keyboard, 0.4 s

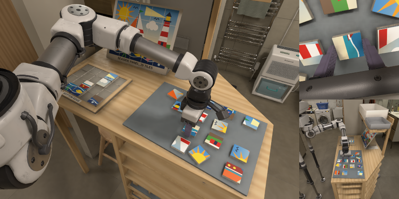R 141 514 393, 0 100 -1, -54 0 -84, 48. Base. Camera 539, 0 69 72, 100 1 0

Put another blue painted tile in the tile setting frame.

> r7 x5
